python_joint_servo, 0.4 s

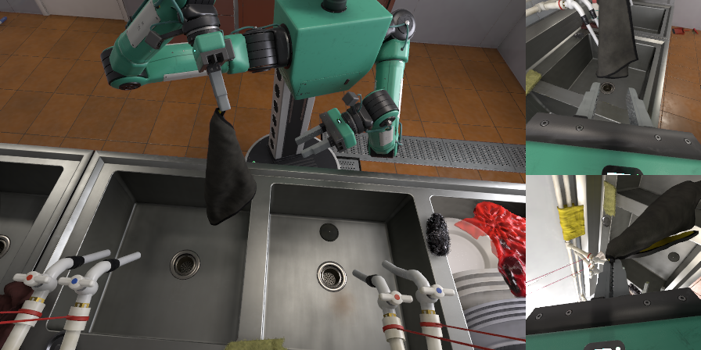R joints 127 84 -73 119 99 -98 124, 441 -441 690, 67 8 -74, -74 -3 -67, 2. L joints 48 -14 -38 107 57 -84 158, 455 -246 512, -1 -91 -42, -98 9 -16, 40. Torso joints 540. Camera 875 -512 1089, -52 20 -83, 30 95 4
right.servo_j([2.215, 1.467, -1.278, 2.071, 1.721, -1.708, 2.157])
right.gripper.move(0.002)
left.servo_j([0.832, -0.242, -0.670, 1.860, 1.000, -1.458, 2.760])
left.gripper.move(0.040)
torso.move(0.540)

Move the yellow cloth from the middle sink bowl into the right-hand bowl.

right.servo_j([2.214, 1.464, -1.278, 2.079, 1.705, -1.703, 2.178])
right.gripper.move(0.000)
left.servo_j([0.823, -0.237, -0.671, 1.866, 0.981, -1.441, 2.755])
